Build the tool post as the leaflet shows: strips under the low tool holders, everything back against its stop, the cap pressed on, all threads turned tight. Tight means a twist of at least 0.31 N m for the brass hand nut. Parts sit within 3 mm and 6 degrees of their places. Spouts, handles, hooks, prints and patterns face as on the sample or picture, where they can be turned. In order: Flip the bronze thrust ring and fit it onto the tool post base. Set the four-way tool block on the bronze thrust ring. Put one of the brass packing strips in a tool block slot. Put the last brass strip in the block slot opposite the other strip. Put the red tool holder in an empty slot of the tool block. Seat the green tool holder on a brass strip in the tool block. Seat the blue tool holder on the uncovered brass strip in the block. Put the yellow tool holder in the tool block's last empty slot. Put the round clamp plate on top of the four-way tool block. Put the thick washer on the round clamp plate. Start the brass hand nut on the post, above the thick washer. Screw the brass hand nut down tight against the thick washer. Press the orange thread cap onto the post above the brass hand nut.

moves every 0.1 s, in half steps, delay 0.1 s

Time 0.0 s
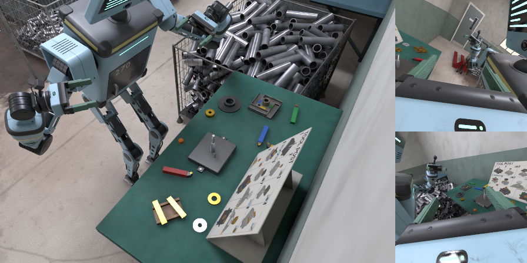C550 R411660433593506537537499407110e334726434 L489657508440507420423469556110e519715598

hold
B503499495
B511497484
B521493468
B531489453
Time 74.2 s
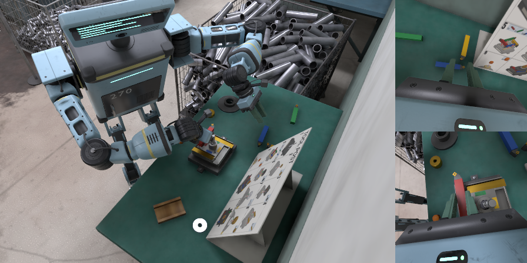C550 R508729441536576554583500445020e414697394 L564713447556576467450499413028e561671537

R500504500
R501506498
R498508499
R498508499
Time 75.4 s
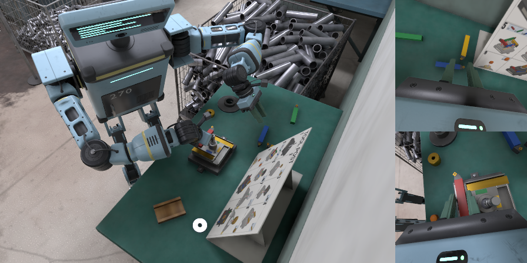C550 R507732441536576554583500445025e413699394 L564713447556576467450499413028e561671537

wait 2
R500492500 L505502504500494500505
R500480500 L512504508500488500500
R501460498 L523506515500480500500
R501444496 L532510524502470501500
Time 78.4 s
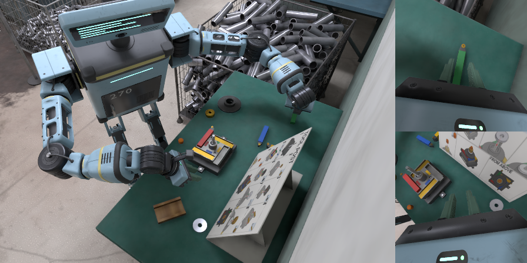C550 R497713382561576522534500406025e389686380 L612737484521582552593500462033e563679521

L500508500
L500516500
L500528500
L500534500
L500532500
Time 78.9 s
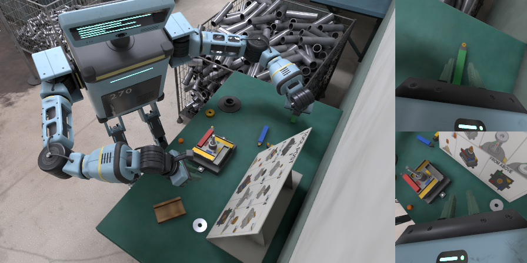C550 R497713382561576522534500406025e389686380 L612740484521582552593500462033e562680520

L501522498e500500494
L500512500
L500502500
hold
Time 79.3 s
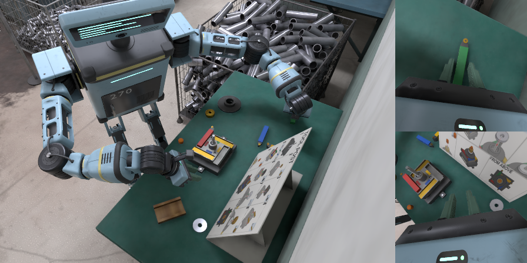C550 R497713382561576522534500406025e389686380 L612745483522582552593500462033e562681519

L500500500500500500467
hold
R500500500
hold
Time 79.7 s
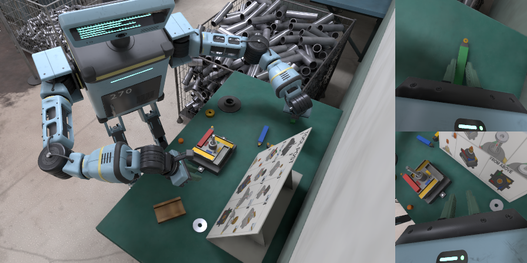C550 R497713382561576522534500406025e389686380 L612745484522582552593500462023e562681519

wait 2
L500490500
L500476500
L493460496500504500500
L481450488500512500500
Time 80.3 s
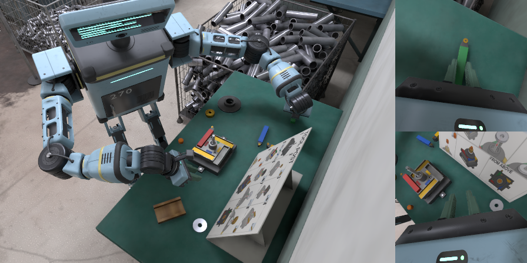C550 R498713382561576522534500406025e389686380 L612743484521582552593500462020e562680520

L459458475500524500500
R500500500 L440472465500536500500
L424482456501546498500
L415482451500550500500
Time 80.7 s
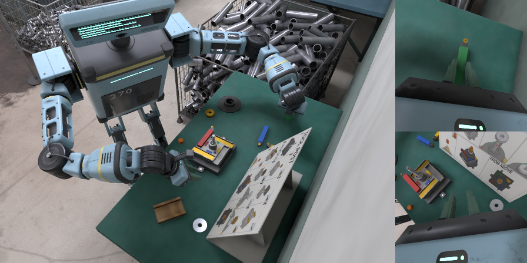C550 R498713382561576522534500406025e389686380 L604735479531582547584499446020e563677525

L411482450502554501500
L409482447502554501500
L408482447500554500500e501490490
L408482445500554500500
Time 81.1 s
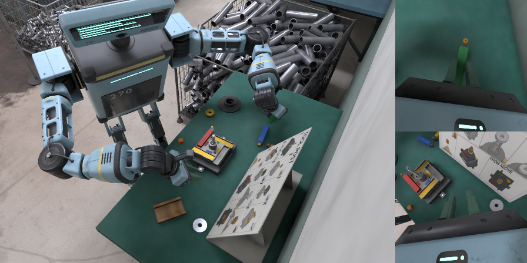C550 R498713382561576522534500406025e389686380 L585731468548582532557499418020e562677527

L408482445500554500500
L408482447502554501500
L408482447500554500500
L408482447499554502500e498490458
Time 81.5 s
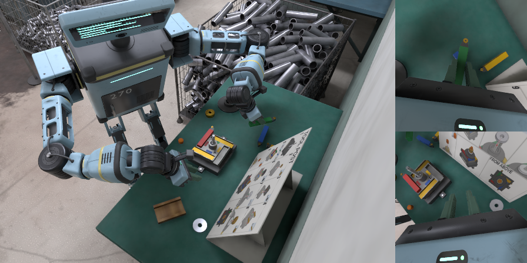C550 R498713382561576522534500406025e389686380 L565727457557582510519499402020e563675522

L413484450500550500500
L422484455500544500500
L439488460500536500500
L452490460500530500500
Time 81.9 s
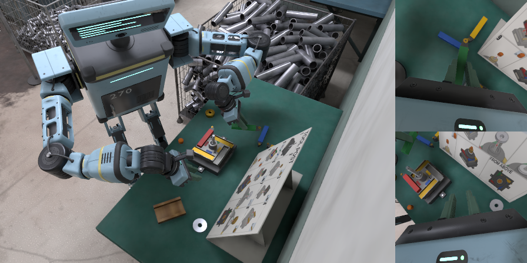C550 R498713382561576522534500406025e389686380 L546724446557581489481499402020e562674513

L449490453500530500500
L444488450500532500500
L448494459500530500500e495492463
L458504475500524500500
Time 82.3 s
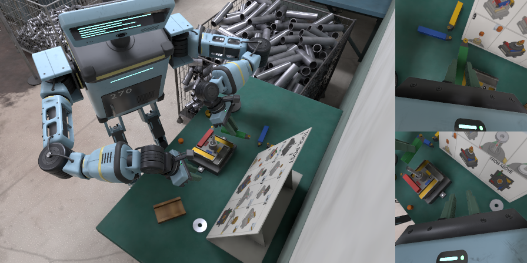C550 R498713382561576522534500406025e389686380 L534722436553581476459499409020e561674503

L469524493500516500500
L475540505498510499500
L486538512498506499500
L492524512
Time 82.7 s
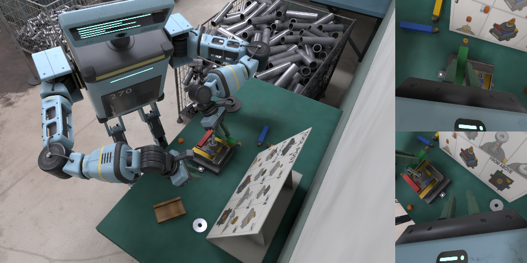C550 R498713382561576522534500406025e389686380 L527727434549581468447499415020e560676499

L498512508
hold
hold
hold
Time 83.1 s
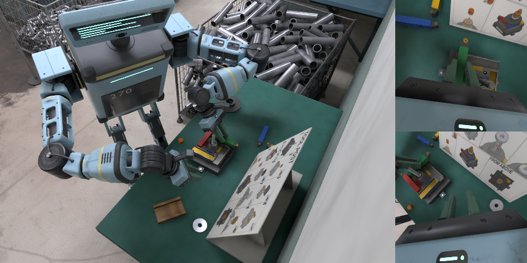C550 R498713382561576522534500406025e389686380 L526730435548581468446499416020e560678500

hold
L500500500
L500502500
L500504500
L498506501
L498506501
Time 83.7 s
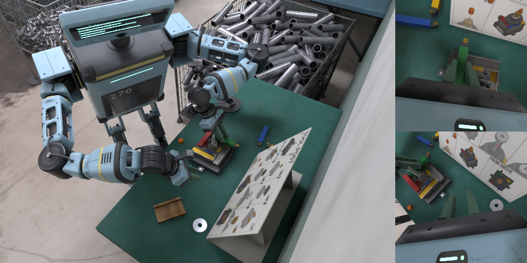C550 R498713382561576522534500406025e389686380 L526731435549581468446499416020e560679500

L498506501500500500500
L498504501
L497502503
hold
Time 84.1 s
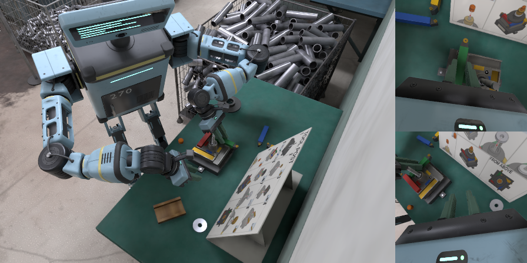C550 R498713382561576522534500406025e389686380 L526732435548581468446499416020e560680500

L500502500500500500510
L500502500500500500505
hold
hold
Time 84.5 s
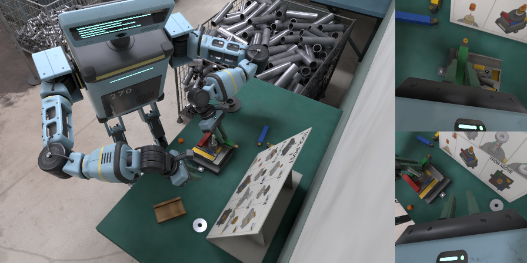C550 R498713382561576522534500406025e389686380 L525733436548582468446499416020e560680500

hold
hold
hold
hold
hold
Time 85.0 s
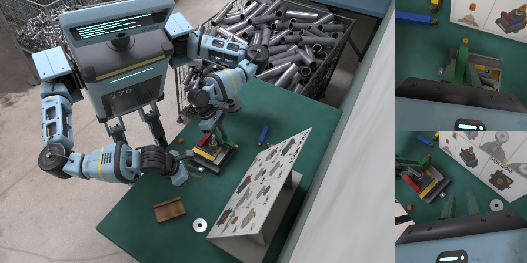C550 R498713382561576522534500406025e389686380 L525733436548582468446499416025e560680500

hold
L502490494
L503478489
L506460481e497474489
L507446477e499466489
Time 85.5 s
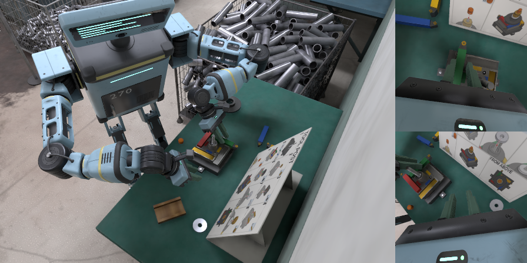C550 R498713382561576522534500406025e389686380 L526730434548581468446499416025e560679500

L506442481e499468491
L503444489e499472496
L505434497500496500500e499468498
L506426508500492500500e499462502
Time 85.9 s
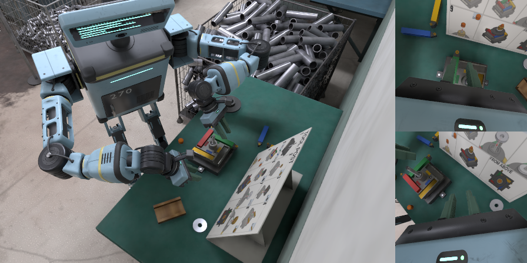C550 R498713382561576522534500406025e389686380 L527717431548582468446499416025e560672498

L512434522501484502500e500450513
L519448535501476502507e500442521
L525470535501470502500e499454518
L529494528501468502500e498466514
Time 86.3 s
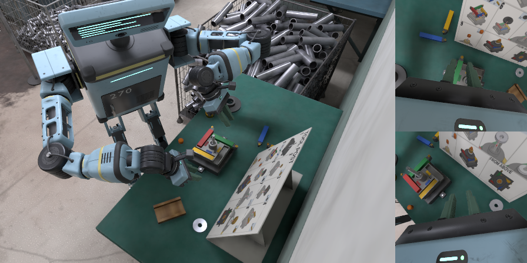C550 R498713382561576522534500406025e389686380 L530704436551582475458499409031e560661500

L537506522501462502500e499472510
Re500496500 L544512522501454504500e497472511
L550514521502450507500e497474511
L550514521502448507500e498478512
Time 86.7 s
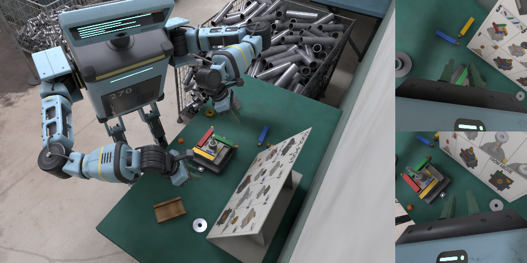C550 R498713382561576522534500406025e389686380 L538705441553584493488499401032e559655504

L550514521501448504500e500490508
L549516523499448504500e503504511
L549514523498448506500e504508514
L548514521498450506500
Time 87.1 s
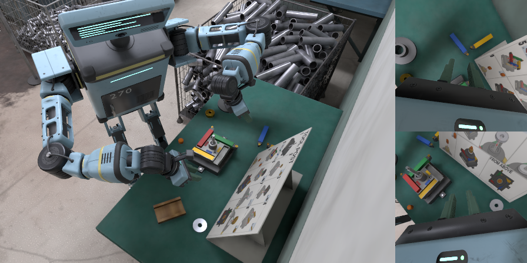C550 R498713382561576522534500406025e389686380 L549708446548587513528499404032e559653506

L546514520499450504500
L546516520497448503500
L547516518496448505500
L547516518496450505500
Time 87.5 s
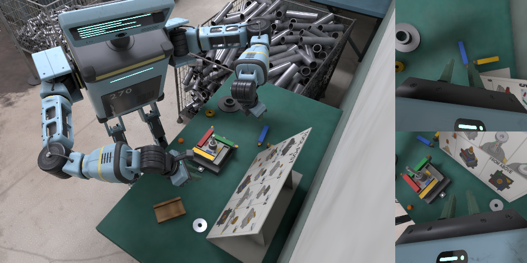C550 R498713382561576522534500406025e389686380 L560712450537589528562499422032e560655508

L543522517495452503500
L537532515496456501500
L530554511498466501500
L523572507498476501500e502520499
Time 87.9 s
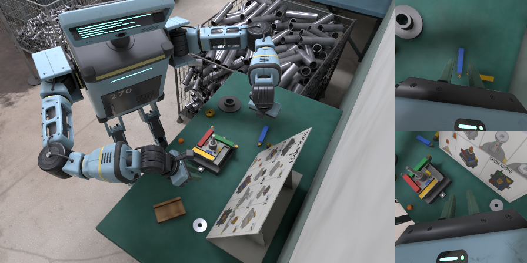C550 R498713382561576522534500406025e389686380 L569718454523590536585499448032e561659510

L513578504498486499500
L504572501
L500554500500500500500
L500532500
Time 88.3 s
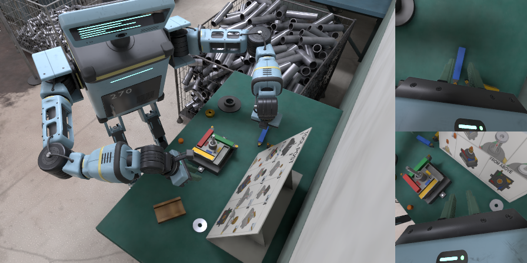C550 R498713382561576522534500406025e389686380 L571734454519591537590499456032e562665509

L500514500
hold
hold
L500508500
L500518500
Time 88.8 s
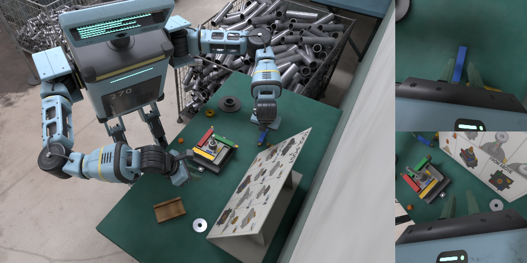C550 R498713382561576522534500406025e389686380 L571737454519591537590499456032e562666508

L500530500
L498536499
L498530499
L500520500
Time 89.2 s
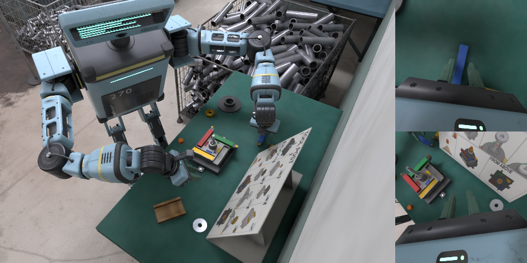C550 R498713382561576522534500406025e389686380 L571743454519591537590499456032e562669507

L500512500
hold
hold
L500500500500500500468
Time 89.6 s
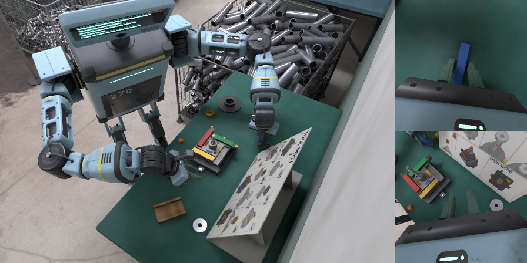C550 R498713382561576522534500406025e389686380 L571746454519591537590499456032e562670507

hold
hold
hold
hold
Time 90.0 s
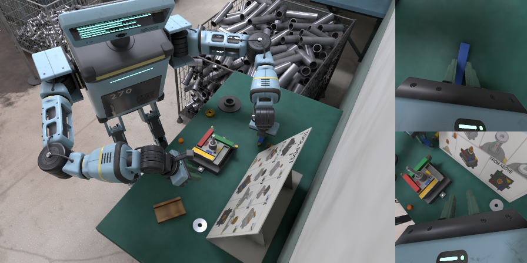C550 R498713382561576522534500406025e389686380 L571746454519591537590499456020e562670507

hold
L500490500
L500476500
L501452498
L499430498
L498410499e499462510
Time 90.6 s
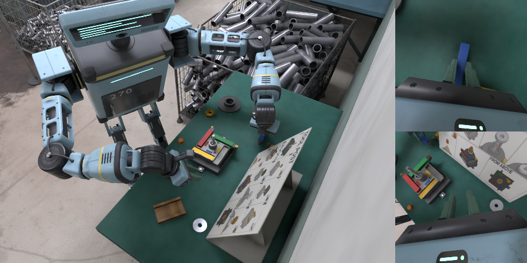C550 R498713382561576522534500406025e389686380 L571741454519591537590499456020e562668508

L498398499
L497392497500502500500
Re500498500 L489398495500508500500e494454505
L476416489502518501500e490450497
